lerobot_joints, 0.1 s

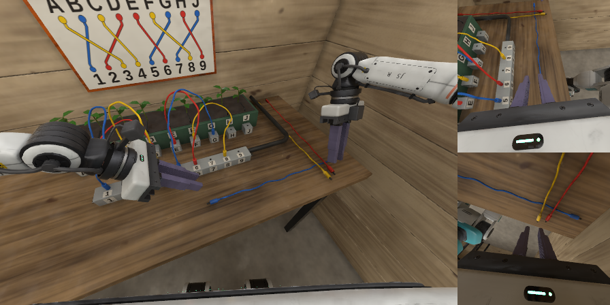R joints 101 43 -109 69 -71 109 -3, 447 -358 91, -47 -8 -88, 42 -90 -14, 23. L joints 104 64 -111 135 -89 38 1, 370 78 106, 20 -63 -75, -93 -36 6, 23. Torso joints 317. Base. Camera 149 -3 464, 67 -3 -74, -5 -100 0
{"right_j1.pos": 100.6, "right_j2.pos": 42.8, "right_j3.pos": -109.5, "right_j4.pos": 68.6, "right_j5.pos": -71.5, "right_j6.pos": 109.1, "right_j7.pos": -2.8, "right_grip.pos": 18, "left_j1.pos": 104.2, "left_j2.pos": 64.3, "left_j3.pos": -110.8, "left_j4.pos": 135.3, "left_j5.pos": -88.8, "left_j6.pos": 38.5, "left_j7.pos": 1.3, "left_grip.pos": 18, "t1.pos": 316.7, "forward.pos": 0.0, "left.pos": 0.0, "turn_left.pos": 0.0}

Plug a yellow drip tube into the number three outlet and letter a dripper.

{"right_j1.pos": 97.5, "right_j2.pos": 38.9, "right_j3.pos": -112.0, "right_j4.pos": 64.6, "right_j5.pos": -73.2, "right_j6.pos": 109.6, "right_j7.pos": 1.9, "right_grip.pos": 18, "left_j1.pos": 102.0, "left_j2.pos": 66.7, "left_j3.pos": -111.0, "left_j4.pos": 136.2, "left_j5.pos": -87.3, "left_j6.pos": 36.0, "left_j7.pos": -7.5, "left_grip.pos": 18, "t1.pos": 316.7, "forward.pos": 0.0, "left.pos": 0.0, "turn_left.pos": 0.0}
